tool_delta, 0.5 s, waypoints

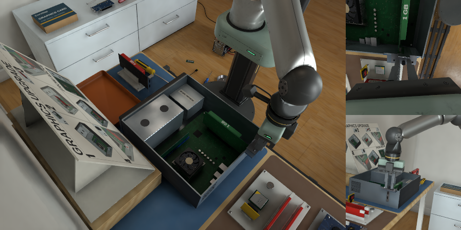R 266 585 341, 0 100 0, 56 0 83, 16. Camera 693, 4 81 59, 100 -5 0

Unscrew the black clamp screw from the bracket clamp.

R501500484500499569500
